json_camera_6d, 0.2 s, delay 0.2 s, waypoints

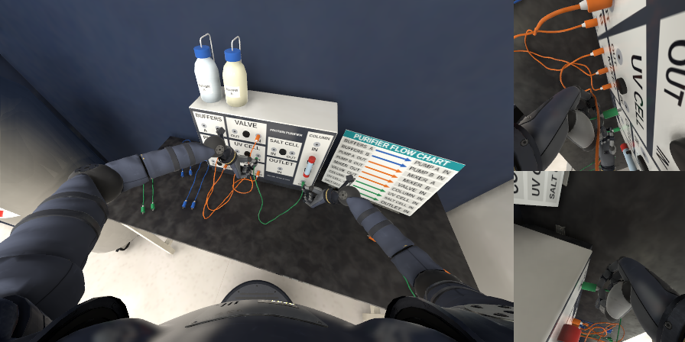R 206 82 798, -76 -37 53, 15 70 70, 0, tips 12 38 106, 19 52 108, 7 45 63, -10 43 56, -22 42 51. L 2 -20 732, 93 8 36, 34 -56 -75, 0, tips 18 -37 106, 20 -52 108, 7 -45 63, -10 -42 56, -22 -41 51. Base. Head 0 52. Camera 764, 0 -63 -78
{"right": {"position": [0.206, 0.082, 0.798], "rotation": [0.627, -0.617, 0.475, 0.155, 0.697, 0.700], "gripper": 0.000, "thumb": [0.012, 0.038, 0.106], "index": [0.019, 0.052, 0.108], "middle": [0.007, 0.045, 0.063], "ring": [-0.010, 0.043, 0.056], "little": [-0.022, 0.042, 0.051]}, "left": {"position": [0.002, -0.020, 0.732], "rotation": [-0.146, -0.824, 0.547, 0.342, -0.561, -0.754], "gripper": 0.000, "thumb": [0.018, -0.037, 0.106], "index": [0.020, -0.052, 0.108], "middle": [0.007, -0.045, 0.063], "ring": [-0.010, -0.042, 0.056], "little": [-0.022, -0.041, 0.051]}, "base": [0.000, 0.000, 0.000], "head": [0.000, 0.899]}

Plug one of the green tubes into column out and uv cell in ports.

{"right": {"position": [0.209, 0.071, 0.800], "rotation": [0.634, -0.620, 0.462, 0.153, 0.686, 0.711], "gripper": 0.000, "thumb": [0.018, 0.047, 0.101], "index": [0.020, 0.044, 0.104], "middle": [0.007, 0.045, 0.063], "ring": [-0.010, 0.043, 0.056], "little": [-0.022, 0.042, 0.051]}, "left": {"position": [0.003, -0.022, 0.737], "rotation": [-0.146, -0.822, 0.551, 0.344, -0.564, -0.751], "gripper": 0.000, "thumb": [0.018, -0.044, 0.102], "index": [0.021, -0.044, 0.103], "middle": [0.007, -0.044, 0.063], "ring": [-0.011, -0.042, 0.057], "little": [-0.021, -0.041, 0.052]}, "base": [0.000, 0.000, 0.000], "head": [-0.010, 0.898]}
